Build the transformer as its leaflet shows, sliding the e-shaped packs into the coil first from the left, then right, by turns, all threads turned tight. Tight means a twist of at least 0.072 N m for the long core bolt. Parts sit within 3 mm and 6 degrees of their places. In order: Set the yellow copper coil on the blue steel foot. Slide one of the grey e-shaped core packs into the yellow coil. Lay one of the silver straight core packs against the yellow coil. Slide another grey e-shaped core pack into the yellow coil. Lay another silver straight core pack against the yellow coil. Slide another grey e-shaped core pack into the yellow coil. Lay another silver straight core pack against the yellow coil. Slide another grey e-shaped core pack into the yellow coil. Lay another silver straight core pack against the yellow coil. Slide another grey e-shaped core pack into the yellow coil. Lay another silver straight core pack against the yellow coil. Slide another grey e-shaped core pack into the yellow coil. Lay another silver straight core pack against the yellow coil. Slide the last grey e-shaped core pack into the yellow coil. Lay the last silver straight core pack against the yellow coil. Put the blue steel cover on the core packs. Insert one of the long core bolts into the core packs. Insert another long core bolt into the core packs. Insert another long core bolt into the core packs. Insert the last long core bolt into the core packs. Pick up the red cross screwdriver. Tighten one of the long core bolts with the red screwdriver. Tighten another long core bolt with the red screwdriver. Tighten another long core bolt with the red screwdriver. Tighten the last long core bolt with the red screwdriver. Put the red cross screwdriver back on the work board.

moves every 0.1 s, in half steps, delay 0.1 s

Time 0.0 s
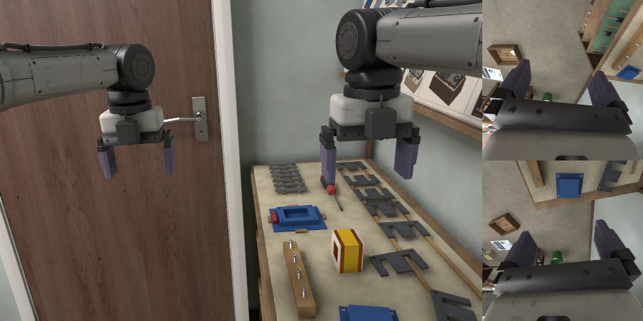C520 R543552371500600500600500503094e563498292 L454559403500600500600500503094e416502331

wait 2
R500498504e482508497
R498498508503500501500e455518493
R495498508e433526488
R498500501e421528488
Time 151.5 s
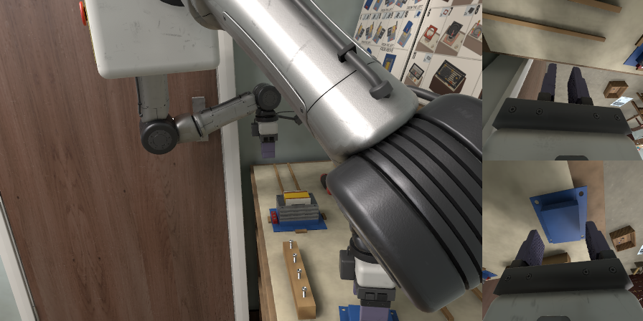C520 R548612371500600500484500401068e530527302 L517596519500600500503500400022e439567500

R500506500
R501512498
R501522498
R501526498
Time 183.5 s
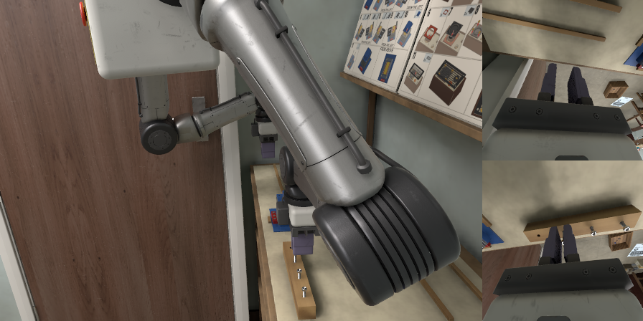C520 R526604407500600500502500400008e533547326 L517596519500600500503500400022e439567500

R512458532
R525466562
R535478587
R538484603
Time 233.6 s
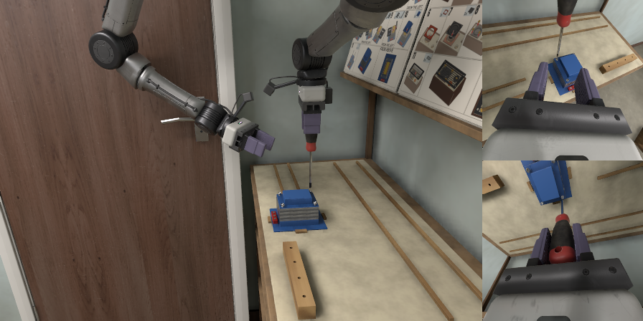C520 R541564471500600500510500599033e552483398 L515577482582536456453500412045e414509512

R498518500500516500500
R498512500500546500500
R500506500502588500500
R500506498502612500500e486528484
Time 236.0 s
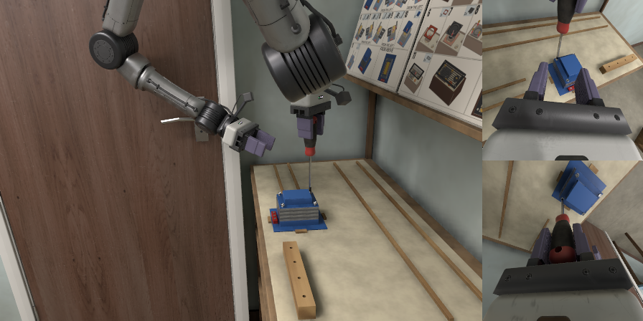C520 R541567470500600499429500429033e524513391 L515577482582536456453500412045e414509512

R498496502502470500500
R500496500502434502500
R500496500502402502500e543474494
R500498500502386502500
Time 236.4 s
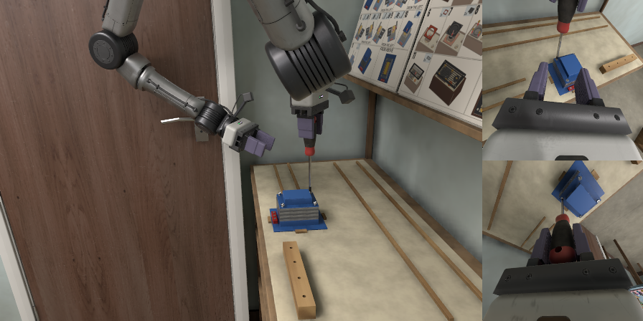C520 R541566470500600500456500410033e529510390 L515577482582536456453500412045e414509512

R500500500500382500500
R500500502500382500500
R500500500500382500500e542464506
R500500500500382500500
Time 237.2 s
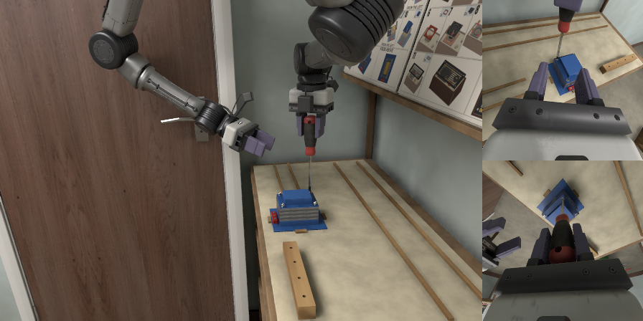C520 R541566470500600500595500469033e544497392 L515577482582536456453500412045e414509512

R500498502500382500500
R500498502500382500500
R500500500500382500500
R500500500500382500500
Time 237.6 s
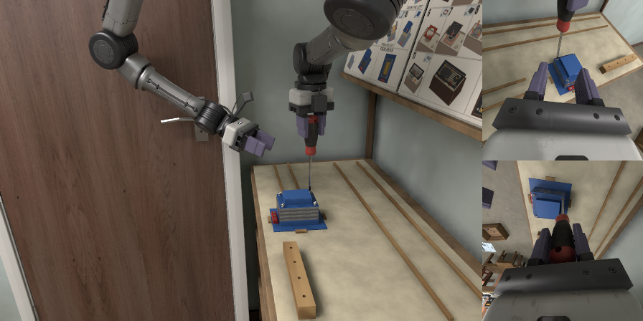C520 R541566471500600500586500551033e549489395 L515577482582536456453500412045e414509512

R500500502500382500500e518466519
R498498502500382500500
R498498500500382498500
R498500500502382500500
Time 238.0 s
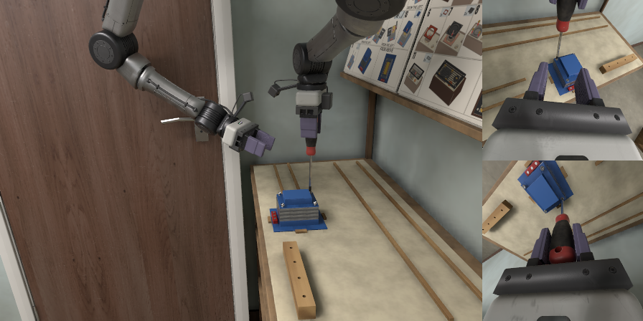C520 R541566471500600500518500598033e552483398 L515577482582536456453500412045e414509513

R500500500500380500500
R500500500500380500500
R498500500500390500500e501492504
R500502500502430500500
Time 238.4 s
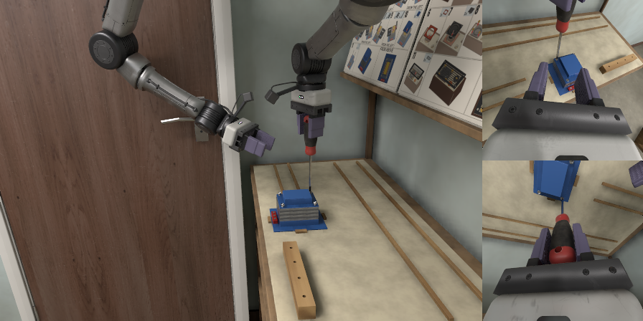C520 R541566471500600500437500578033e553479401 L515577482582536456453500412045e414509513

R500506500502480500500
R500506502502544500500
R500504502500594500500
R500504502502618500500
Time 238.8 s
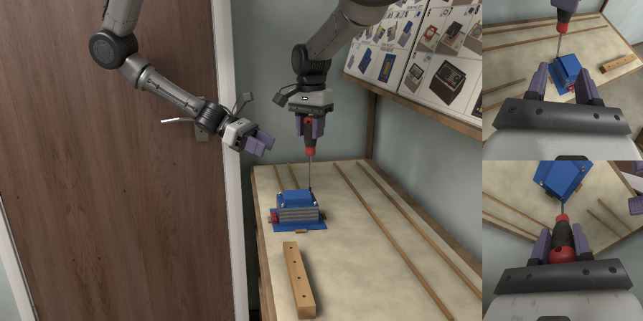C520 R541567471500600500438500579033e552482399 L515577482582536456453500412045e414509512

R502504500502622500500
R502504500502624500500
R502504500502624500500e486530484
R502504500502624500500
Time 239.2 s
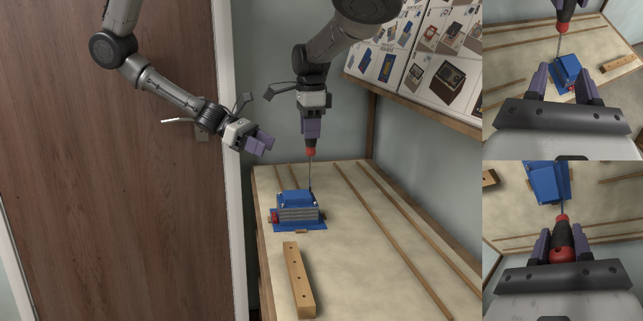C520 R541567471500600500520500598033e549489396 L515577482582536456453500412045e414509512

R502504500502624502500
R502504498502624500500
R500504498502624500500e478532485
R500504498502624500500
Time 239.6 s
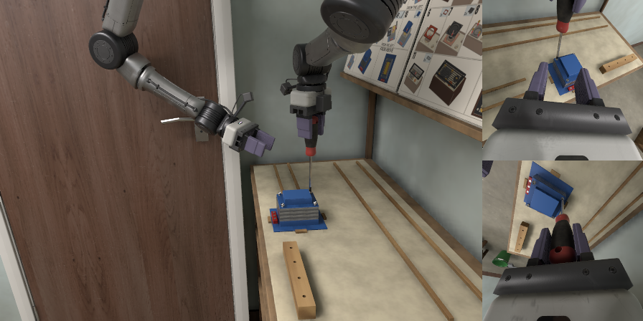C520 R541567471500600500588500547033e545495393 L515577482582536456453500412045e414509513

R502504498502624502500
R500504498502624502500
R500504498502624502500
R498504500500624502500e465534493
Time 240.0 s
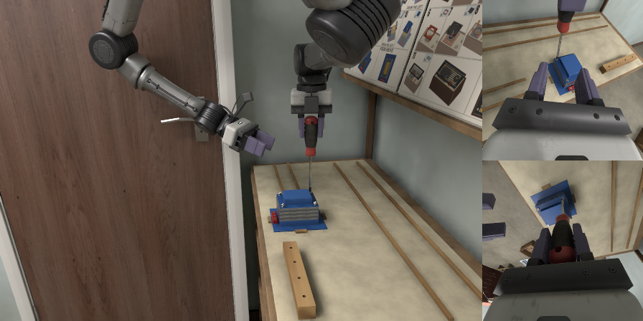C520 R541567470500600500593500463033e538503391 L515577482582536456453500412045e414509512

R498504500500624502500
R498504500502622502500
R498504498502624502500
R498504500502622502500e456530500
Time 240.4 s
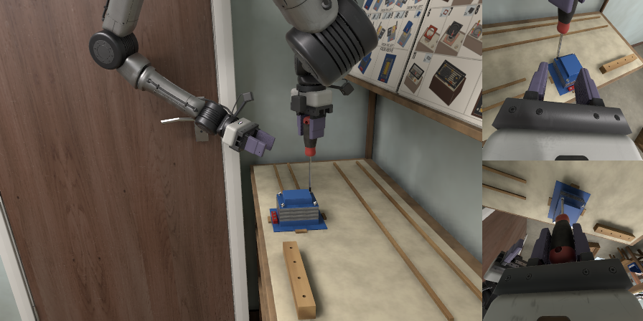C520 R541567470501600500531500405033e530509390 L515577482582536456453500412045e414509513

R498504500502620502500e463522503
R498504500502620502500
R498504500502618502500e457524506
R498504500502580500500
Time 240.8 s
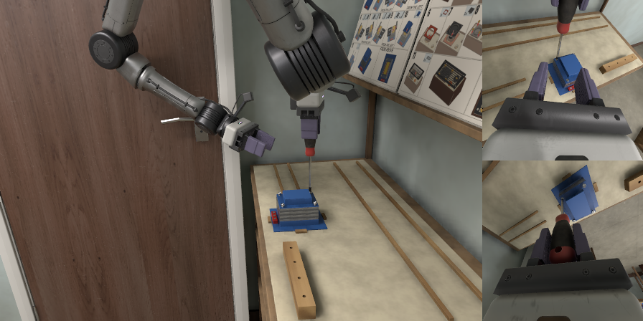C520 R541567470500600500449500414033e522514391 L515577482582536456453500412045e414509512

R498504500
R498504500502508502500
hold
R498502500502500500500
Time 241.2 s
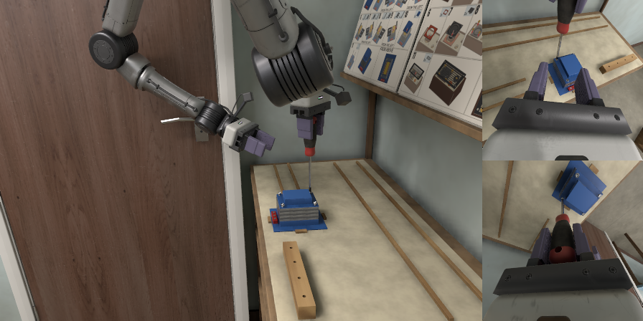C520 R541567470500600500429500429033e520515392 L515577482582536456453500412045e414509513

R498500500502490500500
R498496500502476502500
R500496502502442502500
R500496502500406502500
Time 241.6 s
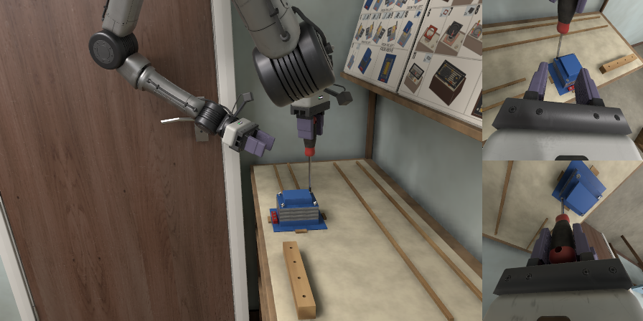C520 R541566470500600500439500421033e522514391 L515577482582536456453500412045e414509513

R500498500500386500500e551470493
R500500500500382500500
R502500498500382500500
R502500500500382500500
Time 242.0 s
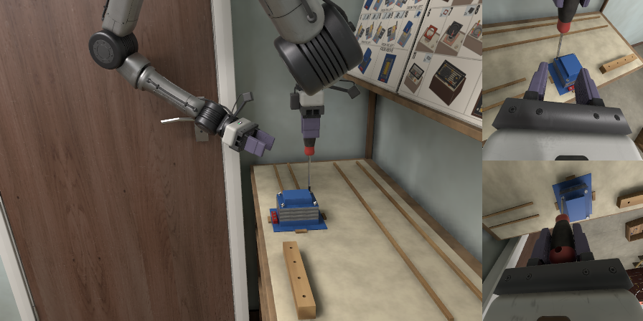C520 R541566470500600500516500401033e532508390 L515577482582536456453500412045e414509512

R502500500500382500500e544464504
R502500502500382500500
R502500502500382500500
R500498502500382500500
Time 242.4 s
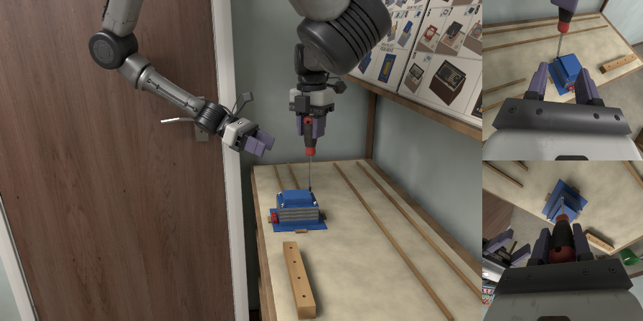C520 R541566470500600500585500447033e540501391 L515577482582536456453500412045e414509512

R500498502500382500500
R500498502500382500500e531464512
R500500500500382500500
R500500500500382500500
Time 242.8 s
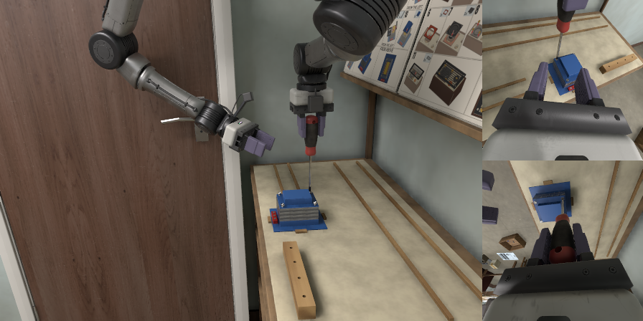C520 R541566471500600500596500529033e546494393 L515577482582536456453500412045e414509513

R498500502500380500500
R500498502500380500500
R498498502500382500500e518464517
R498498500502382500500
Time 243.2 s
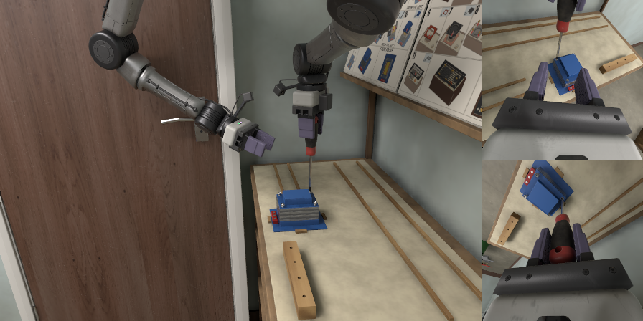C520 R541566471500600500540500592033e550487396 L515577482582536456453500412045e414509513

R498500500500382500500
R498500500500382500500
R500500502500382500500
R500500500502386500500e512470516
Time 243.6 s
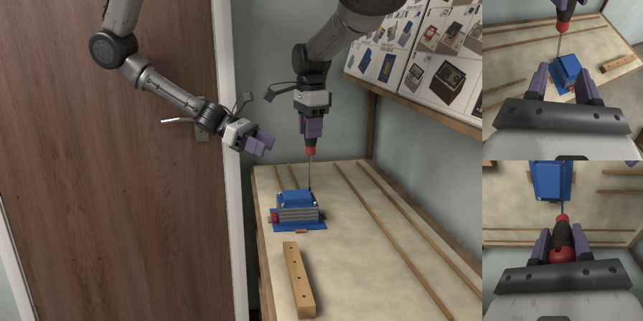C520 R541566471500600500457500590033e552482399 L515577482582536456453500412045e414509512

R498502500502424500500
R498506502502474500500
R498506502500538500500
R500504502502590500500
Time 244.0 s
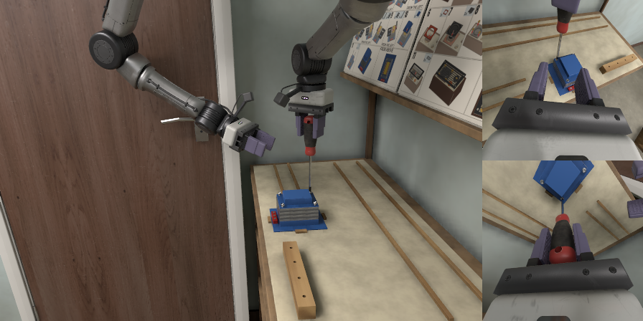C520 R541567471500600500425500566033e553480401 L515577482582536456453500412045e414509512

R500504500502618500500
R502504500502624500500
R502504500502624500500e488530484
R502504500502624502500
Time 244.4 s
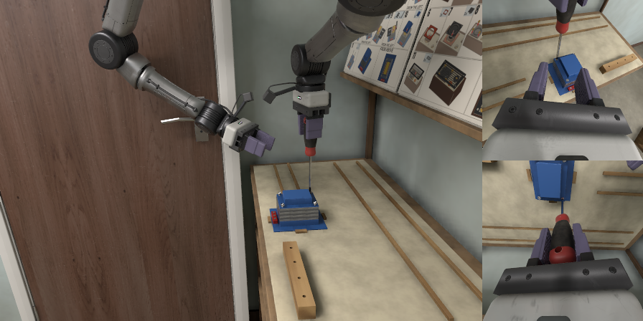C520 R541567471500600499496501600033e550486398 L515577482582536456453500412045e414509513

R502504500502624502500
R502504500502624500500
R502504498502624500500e480532483
R502504498502624500500
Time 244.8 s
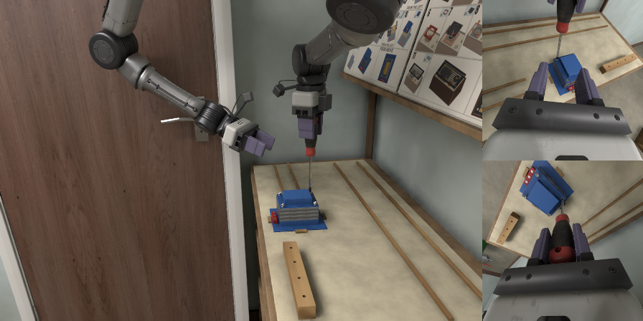C520 R541567471500600499574500567033e547492394 L515577482582536456453500412045e414509513

R502504498502624500500
R500504498502624500500
R500504498502624502500e474534486
R500504498502624502500
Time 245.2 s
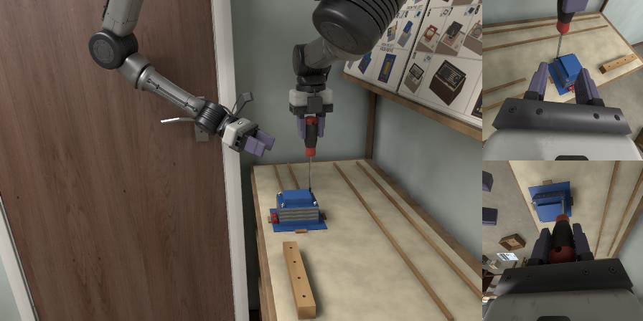C520 R541567471501600500599499486033e542499392 L515577482582536456453500412045e414509512

R500504498502624502500
R498504498502624502500
R498504498502624502500
R498504500502624502500e460532496
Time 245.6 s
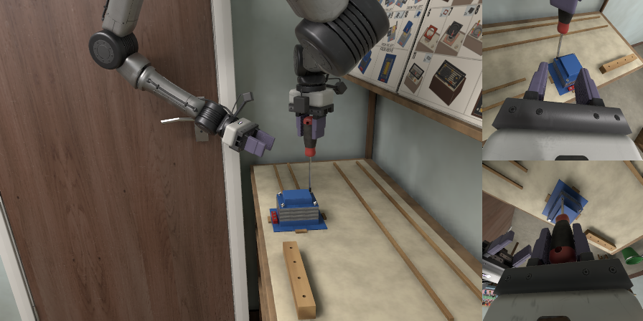C520 R541567470501600500553500415033e534506390 L515577482582536456453500412045e414509512

R498504500502624502500
R498504500502624502500
R498504500502624502500
R498504500502618502500e453528505
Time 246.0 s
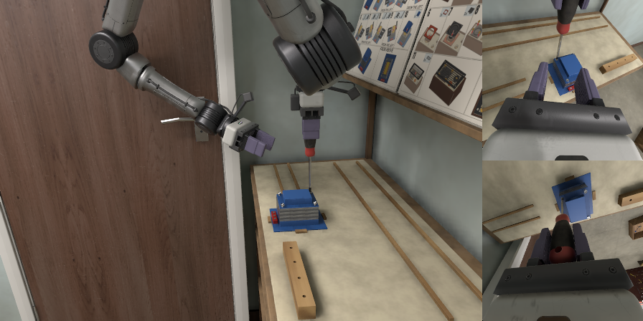C520 R541567470501600499469500405033e524513391 L515577482582536456453500412045e414509512

R500504500502580502500
R500504500502536502500
hold
R498504498
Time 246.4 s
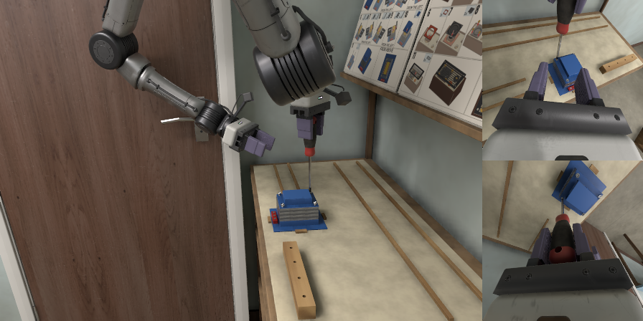C520 R541567470500600499429500429033e521514392 L515577482582536456453500412045e414509513

hold
R498502498502500500500
R498500500502490502500
R500496500502476502500
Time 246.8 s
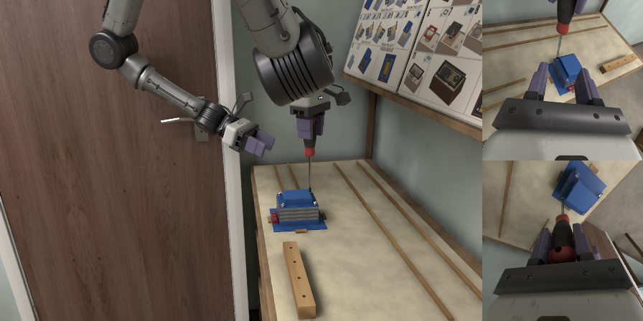C520 R541567470501600500430500428033e521515391 L515577482582536456453500412045e414509513

R500496500502440502500
R500496500502406502500
R500500500500388500500e549470495
R500500500500382500500
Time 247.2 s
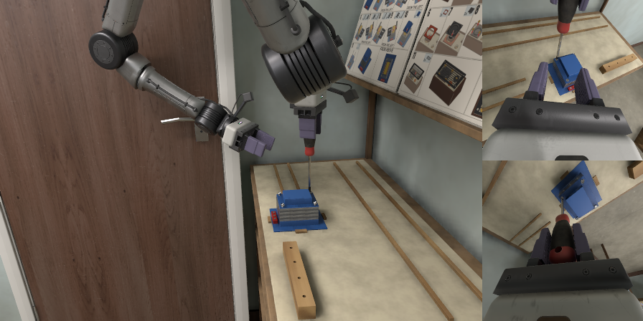C520 R541566470500600501473500404033e528511390 L515577482582536456453500412045e414509513

R502500500500382500500
R502500500500382500500
R500500500500382500500e542464504
R500500500500382500500
